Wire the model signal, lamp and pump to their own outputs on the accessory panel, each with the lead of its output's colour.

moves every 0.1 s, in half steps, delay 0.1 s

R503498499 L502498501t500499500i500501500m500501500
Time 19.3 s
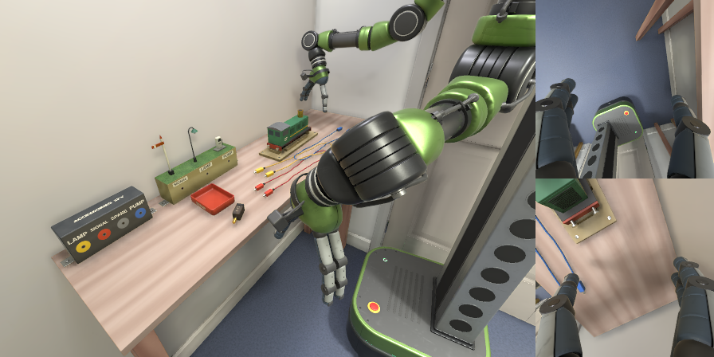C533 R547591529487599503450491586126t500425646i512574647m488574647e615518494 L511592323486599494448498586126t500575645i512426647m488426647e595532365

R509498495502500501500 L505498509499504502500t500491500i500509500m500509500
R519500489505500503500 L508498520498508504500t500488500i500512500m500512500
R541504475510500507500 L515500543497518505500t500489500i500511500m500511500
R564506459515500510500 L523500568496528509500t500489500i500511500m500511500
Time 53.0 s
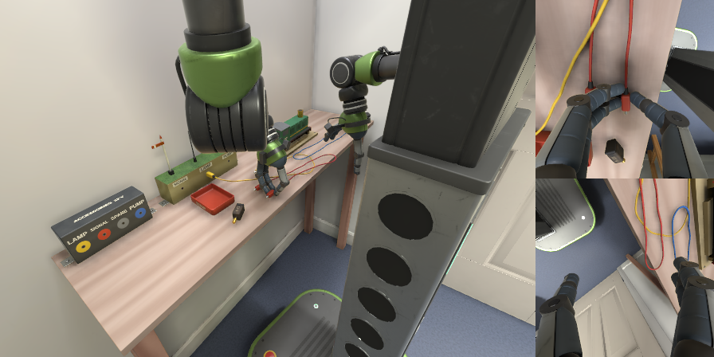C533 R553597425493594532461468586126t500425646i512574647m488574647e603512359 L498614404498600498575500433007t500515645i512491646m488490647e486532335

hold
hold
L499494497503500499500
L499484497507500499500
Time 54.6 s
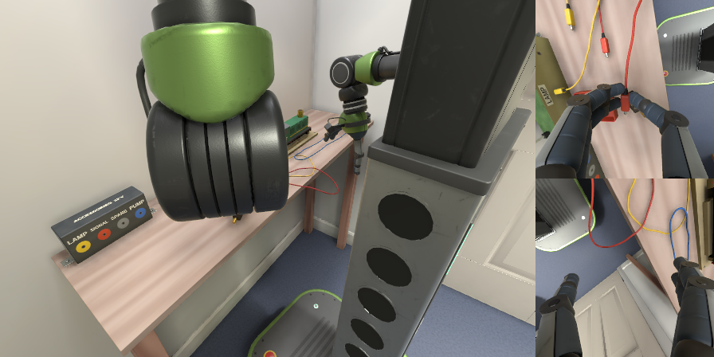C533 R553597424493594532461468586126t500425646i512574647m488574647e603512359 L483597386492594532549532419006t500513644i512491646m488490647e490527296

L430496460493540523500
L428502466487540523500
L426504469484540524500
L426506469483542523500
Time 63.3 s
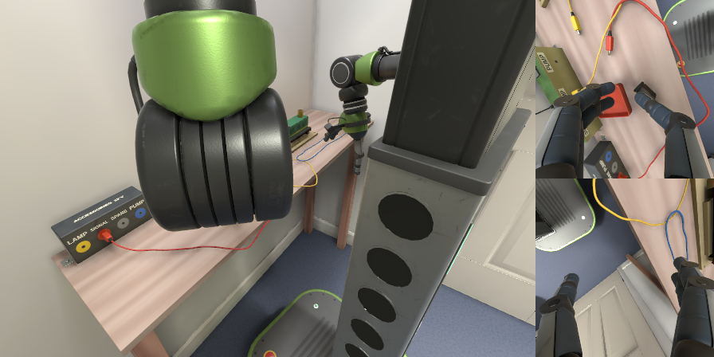C533 R553597424493594532461468586126t500425646i512574647m488574647e603512359 L480596387489591540533542415027t500523645i512478646m488478646e490527295

L547536607477470478500
L541536604474472481500
L533528584478478485500
L523520562483484490500
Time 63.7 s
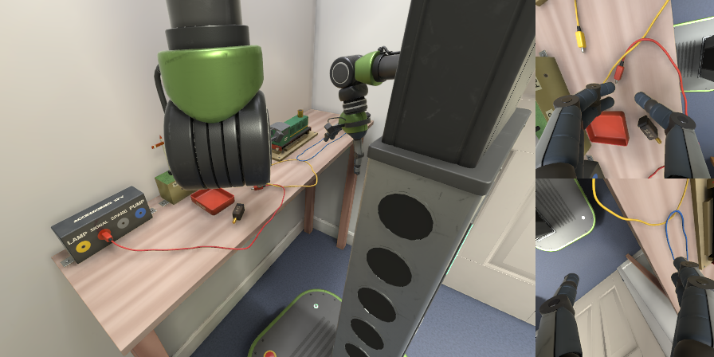C533 R553597425493594532461468586126t500425646i512574647m488574647e603512359 L488601403494596528552527419027t500523645i512478646m488478646e487532316

L514512536490490493500
hold
hold
hold
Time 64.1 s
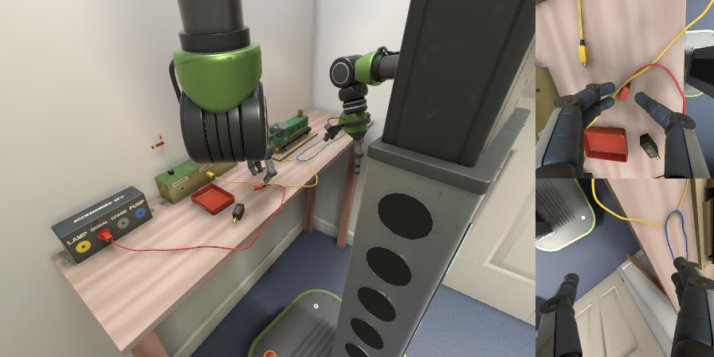C533 R553597425493594532461468586126t500425646i512574647m488574647e603512359 L491604411497598520559518421027t500523645i512478646m488478646e486532328

hold
hold
hold
L486506491494494499500
L474514481486486498500
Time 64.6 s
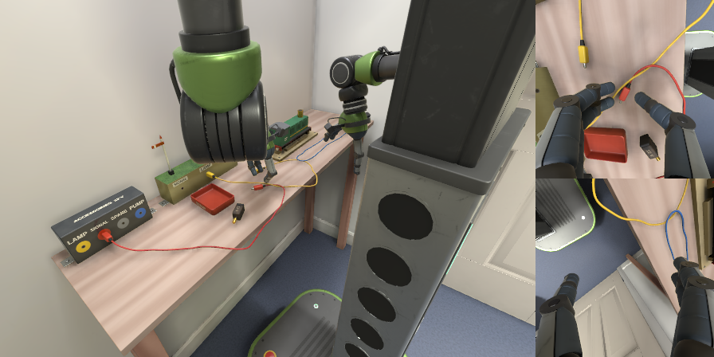C533 R553597425493594532461468586126t500425646i512574647m488574647e603512359 L491604411497598520559518422027t500523645i512478646m488478646e486532329

L460520472476476495500
L453526469471472495500
L454530471470474497500
L460532477476478500500
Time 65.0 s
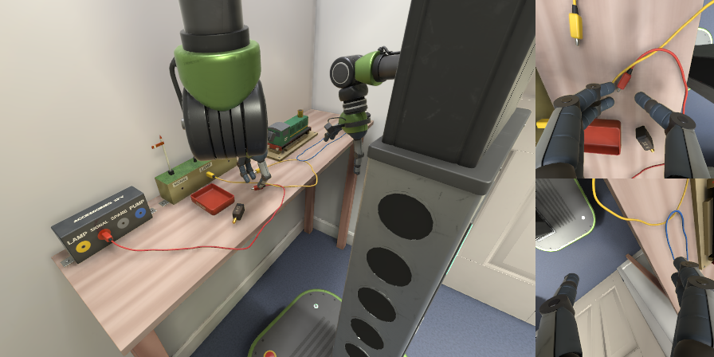C533 R553597425493594532461468586126t500425646i512574647m488574647e603512359 L485608406497600507569507428027t500523645i512478646m488478646e486532331

L476530491485488499500
L490526502491496500500
L503516517496504500500
L512508526500510500500
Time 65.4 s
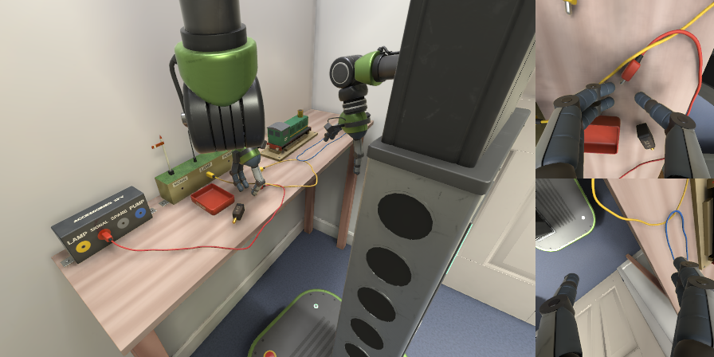C533 R553597425493594532461468586126t500425646i512574647m488574647e603512359 L481613405498600498574500432027t500523645i512479646m488478646e484532336

L524502529500514500500
L534500527500516500500
L542500522500518500500
L545500522500518500500
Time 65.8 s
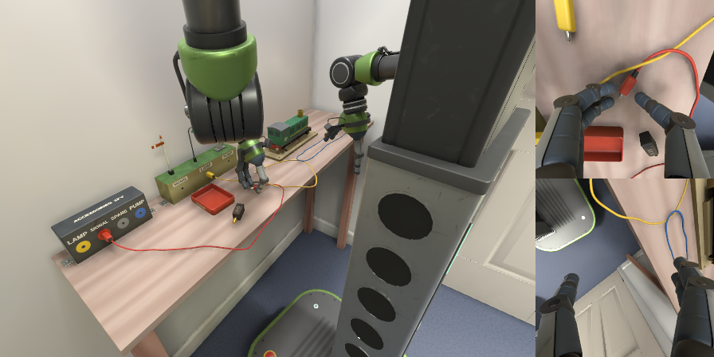C533 R553597425493594532461468586126t500425646i512574647m488574647e603512359 L485613409497600498568500427027t500523645i512478646m488478646e484531341

L542500518500516500500
L537498515500514500500m500501500
L526498510i500501500
hold
